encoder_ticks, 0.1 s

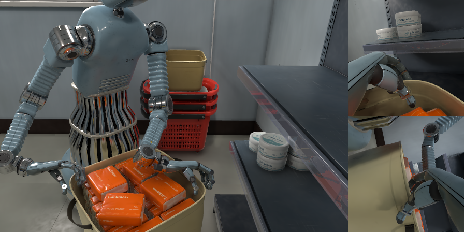R joints -15 13 35 87 112 -83 -158, 279 -311 348, 66 0 -75, 28 93 25, 41, tips 16 61 127, 25 118 127, 6 118 128, -11 119 122, -28 121 106. L joints 52 -2 -46 62 -48 -96 144, 623 28 349, 56 -7 -83, -32 -94 -13, 41, tips 16 -61 127, 25 -118 127, 7 -118 127, -11 -119 123, -27 -121 106. Torso joints 48. Camera 1096 -599 1004, -64 64 -42, 71 71 1
1882,2199,2445,3043,3327,1103,254,41,16,61,127,25,118,127,6,118,128,-11,119,122,-28,121,106,2642,2031,1524,2750,1506,951,3687,41,16,-61,127,25,-118,127,7,-118,127,-11,-119,123,-27,-121,106,48

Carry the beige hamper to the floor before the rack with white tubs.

1843,2197,2459,3129,3339,1111,306,43,16,60,127,25,119,127,6,118,128,-11,119,122,-28,121,106,2632,2050,1530,2860,1497,901,3612,43,16,-59,127,25,-119,127,7,-118,127,-11,-119,123,-27,-122,106,48
